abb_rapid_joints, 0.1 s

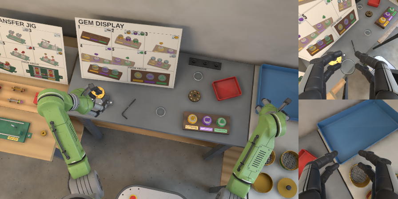R joints 17 -14 72 59 23 -99 132, 599 -388 106, 50 -29 -82, -50 -86 0, 50, tips 18 -33 147, 18 33 147, -18 33 147, -18 -33 147. L joints 33 -25 89 63 98 -150 92, 486 295 178, 39 -40 -83, -71 -70 0, 30, tips 18 23 146, 18 -23 146, -18 -27 147, -18 27 146. Torso joints 665. Base. Camera 176 40 1301, 30 6 -95, 20 -98 0
T_ROB_R: MoveAbsJ [16.8,-14.3,72.1,58.6,22.5,-98.6,132.3], vmax, fine, tool0;
T_ROB_R: g_MoveTo 50.0;
T_ROB_R: Set_thumb [18.3,-32.8,146.8];
T_ROB_R: Set_index [18.4,33.2,146.5];
T_ROB_R: Set_middle [-18.4,33.1,146.7];
T_ROB_R: Set_ring [-18.4,-32.9,146.7];
T_ROB_L: MoveAbsJ [32.8,-25.0,88.7,62.6,98.0,-149.7,92.2], vmax, fine, tool0;
T_ROB_L: g_MoveTo 29.6;
T_ROB_L: Set_thumb [18.4,22.9,145.8];
T_ROB_L: Set_index [18.4,-22.6,145.6];
T_ROB_L: Set_middle [-18.4,-26.8,146.5];
T_ROB_L: Set_ring [-18.4,26.6,146.5];
Set_torso [664.7];
Set_base [0.0,0.0,0.0];

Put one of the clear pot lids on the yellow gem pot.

T_ROB_R: MoveAbsJ [16.8,-14.5,72.8,58.1,22.5,-98.6,132.2], vmax, fine, tool0;
T_ROB_R: g_MoveTo 49.8;
T_ROB_R: Set_thumb [18.3,-33.1,146.7];
T_ROB_R: Set_index [18.4,33.3,146.5];
T_ROB_R: Set_middle [-18.4,33.2,146.6];
T_ROB_R: Set_ring [-18.4,-33.0,146.7];
T_ROB_L: MoveAbsJ [24.8,-24.1,89.3,63.8,94.6,-147.1,97.0], vmax, fine, tool0;
T_ROB_L: g_MoveTo 29.4;
T_ROB_L: Set_thumb [18.4,23.3,145.8];
T_ROB_L: Set_index [18.4,-22.9,145.6];
T_ROB_L: Set_middle [-18.4,-23.0,145.7];
T_ROB_L: Set_ring [-18.4,21.9,145.5];
Set_torso [663.1];
